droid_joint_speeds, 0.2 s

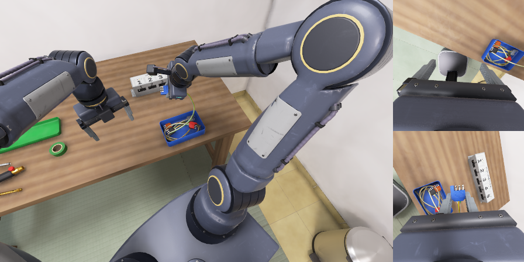R joints 22 1 16 120 -27 24 -51, 462 -282 1051, 57 4 -82, 72 -51 47, 31. L joints -43 41 -6 80 -12 72 43, 443 -54 1052, 0 0 -100, 0 -100 0, 110. Torso joints 527. Base. Head -40 57. Camera 26 -46 1530, 41 -35 -84, -65 -76 0

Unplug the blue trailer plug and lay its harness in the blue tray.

[-0.14, 0.47, -0.05, 0.00, -0.43, 0.05, 0.47, 0.86, 0.00, 0.00, 0.00, 0.00, 0.00, 0.00, 0.00, 0.00, 0.000, 0.000, 0.000, 0.00, 0.00, 0.00]
